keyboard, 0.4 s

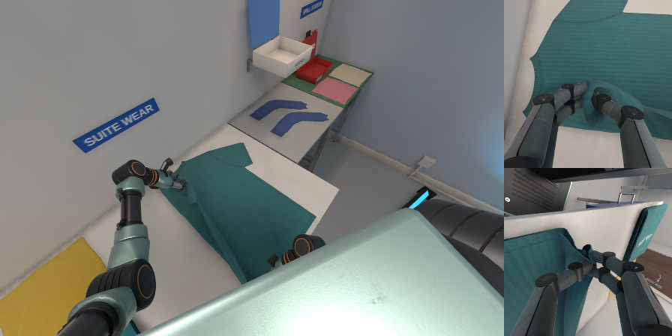R 21 727 51, -59 73 -34, -42 -64 -64, 0, tips 0 -2 141, 12 10 146, -12 4 144. L -298 686 425, 31 85 42, 78 3 -63, 0, tips 0 8 144, 12 -9 145, -12 -8 145. Base. Head -22 54. Camera 1605, 0 81 59, 100 0 0

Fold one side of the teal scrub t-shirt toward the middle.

R> d13 f9 w12 k1 q1 j1 L> d11 f21 w11 i3 q1 j2
